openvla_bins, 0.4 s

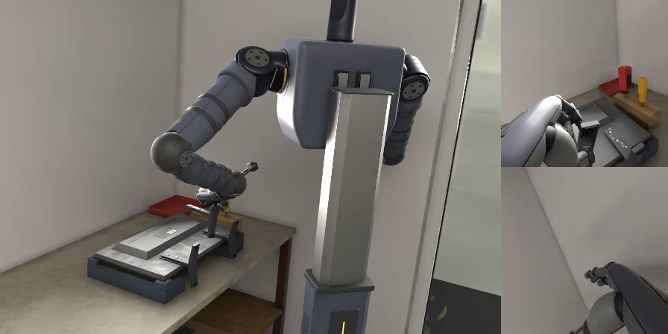R 142 -338 1816, -94 30 17, -3 -54 84, 96, tips 15 -12 123, 21 106 124, 4 106 125, -13 107 122, -28 104 102. L -108 124 1671, 4 69 73, 75 46 -47, 1, tips 18 -34 107, 19 -55 109, 7 -45 63, -10 -42 56, -22 -42 51. Base. Camera 794, 7 -96 -27

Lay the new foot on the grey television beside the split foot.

128 128 128 128 128 128 255 128 128 128 128 128 128 128 128 128 128 128 128 128 128 128 137 167 145 159 125 95 0 128 128 128 128 128 128 128 128 128 128 128 128 128 128 128 128 128 128
